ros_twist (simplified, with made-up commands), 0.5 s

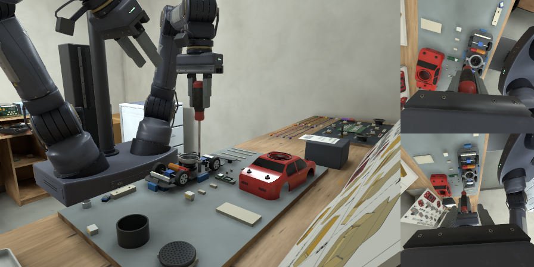R 425 -136 323, 1 67 -74, -100 1 1, 48. L 445 8 221, 0 -1 -100, -99 -16 0, 29. Base. Camera 882 -495 298, -64 74 -23, 76 65 -1

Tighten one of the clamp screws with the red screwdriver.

right_twist: {linear: {x: 0.000, y: 0.000, z: 0.000}, angular: {x: 0.00, y: 0.00, z: 0.00}}
right_gripper: {position: 0.048}
left_twist: {linear: {x: 0.001, y: -0.003, z: -0.005}, angular: {x: 0.00, y: 0.01, z: 0.03}}
left_gripper: {position: 0.000}
cmd_vel: {linear: {x: 0.000, y: 0.000}, angular: {z: 0.000}}
